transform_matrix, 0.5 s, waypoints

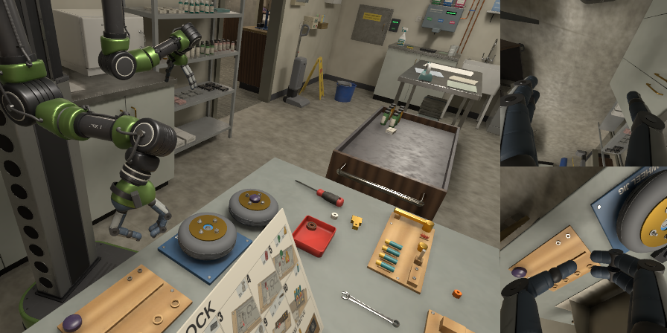R 482 -339 109, 25 -5 -97, 72 68 15, 17, tips 0 -18 129, 12 17 131, -12 16 130. L 166 550 194, 4 13 -99, -98 17 -1, 126, tips 0 75 145, 12 -74 147, -12 -74 147. Base. Camera 781 -837 648, -14 85 -50, 97 23 12
right matrix: -0.644 0.722 0.252 0.482 0.736 0.675 -0.055 -0.339 -0.210 0.150 -0.966 0.109; gripper: 0.017; thumb: 0.000 -0.018 0.129; index: 0.012 0.017 0.131; middle: -0.012 0.016 0.130
left matrix: -0.169 -0.985 0.036 0.166 -0.976 0.172 0.133 0.550 -0.137 -0.013 -0.990 0.194; gripper: 0.126; thumb: 0.000 0.075 0.145; index: 0.012 -0.074 0.147; middle: -0.012 -0.074 0.147
base: 0.000 0.000 0.000

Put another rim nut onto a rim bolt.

right matrix: -0.963 -0.269 0.011 0.474 -0.269 0.963 0.001 -0.350 -0.010 -0.002 -1.000 0.051; index: 0.012 0.018 0.131
left matrix: -0.169 -0.985 0.037 0.167 -0.976 0.172 0.133 0.550 -0.138 -0.013 -0.990 0.194
